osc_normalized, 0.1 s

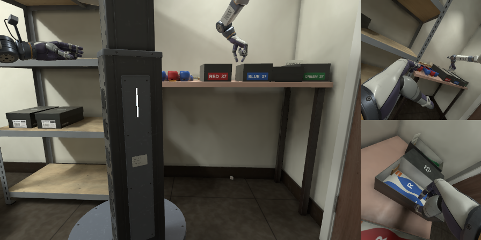R 226 -764 947, 0 0 -100, -56 -83 0, 7, tips 15 31 124, 15 63 125, 6 44 74, -10 40 66, -22 39 59. L 238 122 944, -29 -93 -24, -87 36 -34, 96, tips 15 12 123, 21 -106 124, 4 -106 125, -13 -107 122, -28 -104 102. Base. Camera -729 169 854, 86 -47 -21, -48 -88 0

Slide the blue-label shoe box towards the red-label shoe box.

[0.001, -0.001, 0.002, 0.000, 0.000, 0.000, 0.87, 0.000, 0.000, 0.000, 0.000, 0.000, 0.000, 0.000, 0.000, 0.000, 0.000, 0.000, 0.000, 0.000, 0.000, 0.000, 0.000, 0.000, 0.000, 0.000, 0.000, 0.000, -1.00, 0.000, 0.000, 0.000, 0.000, 0.000, 0.000, 0.000, 0.000, 0.000, 0.000, 0.000, 0.000, 0.000, 0.000, 0.000, 0.000, 0.000, 0.000]
